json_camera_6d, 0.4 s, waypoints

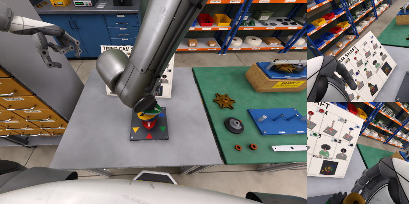R -22 -22 489, 0 60 80, 64 -61 46, 36, tips 14 23 134, 26 76 135, 6 75 135, -11 47 60. L -292 -142 415, 19 68 70, -54 67 -51, 34, tips 14 -16 125, 16 -86 126, 7 -47 80, -11 -44 71. Base. Head 6 53. Camera 615, 0 -60 -80
{"right": {"position": [-0.022, -0.022, 0.489], "rotation": [-0.766, -0.515, 0.385, 0.642, -0.614, 0.458], "gripper": 0.036, "thumb": [0.014, 0.023, 0.134], "index": [0.026, 0.076, 0.135], "middle": [0.006, 0.075, 0.135], "ring": [-0.011, 0.047, 0.060]}, "left": {"position": [-0.292, -0.142, 0.415], "rotation": [0.818, 0.288, -0.499, -0.544, 0.669, -0.506], "gripper": 0.034, "thumb": [0.014, -0.016, 0.125], "index": [0.016, -0.086, 0.126], "middle": [0.007, -0.047, 0.080], "ring": [-0.011, -0.044, 0.071]}, "base": [0.000, 0.000, 0.000], "head": [0.097, 0.926]}

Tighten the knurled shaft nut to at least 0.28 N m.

{"right": {"position": [-0.023, -0.023, 0.490], "rotation": [-0.935, -0.284, 0.210, 0.354, -0.750, 0.558], "gripper": 0.043, "thumb": [0.014, 0.019, 0.134], "index": [0.026, 0.082, 0.135], "middle": [0.006, 0.080, 0.136], "ring": [-0.011, 0.046, 0.062]}, "left": {"position": [-0.292, -0.142, 0.415], "rotation": [0.818, 0.289, -0.498, -0.544, 0.669, -0.506], "gripper": 0.034, "thumb": [0.013, -0.017, 0.125], "index": [0.016, -0.086, 0.127], "middle": [0.007, -0.047, 0.080], "ring": [-0.011, -0.044, 0.071]}, "base": [0.000, 0.000, 0.000], "head": [0.096, 0.926]}
